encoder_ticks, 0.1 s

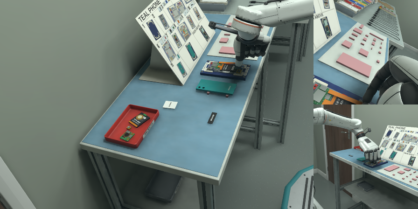R joints -11 -3 105 -69 99 85, 538 -57 22, 16 -2 -99, -7 -100 1, 0, tips 24 54 155, 26 78 157, 10 63 94, -14 59 83, -31 58 76. Torso joints 281. Base. Camera 300 976 710, 41 -66 -63, -90 -41 -15
1924,2017,3239,1263,3173,3011,0,24,54,155,26,78,157,10,63,94,-14,59,83,-31,58,76,281,0,0,2048

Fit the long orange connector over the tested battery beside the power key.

1923,2015,3244,1263,3168,3022,0,25,58,154,26,75,155,10,63,94,-14,59,83,-30,58,76,281,0,0,2048
